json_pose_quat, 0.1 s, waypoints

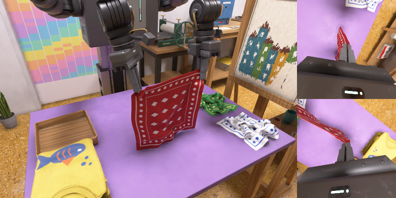R 544 -126 1075, 19 19 -96, 71 -71 0, 3. L 545 125 1062, 15 0 -99, 99 0 15, 2. Base. Camera 1002 -319 1335, -76 39 -52, 45 89 0
{"right": {"position": [0.544, -0.126, 1.075], "rotation": [0.052, -0.916, -0.379, -0.123], "gripper": 0.003}, "left": {"position": [0.545, 0.125, 1.062], "rotation": [0.052, 0.706, 0.704, 0.053], "gripper": 0.002}, "base": [0.000, 0.000, 0.000]}

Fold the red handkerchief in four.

{"right": {"position": [0.482, -0.126, 1.024], "rotation": [0.034, -0.910, -0.381, -0.158], "gripper": 0.006}, "left": {"position": [0.483, 0.126, 1.012], "rotation": [0.050, 0.707, 0.703, 0.051], "gripper": 0.000}}
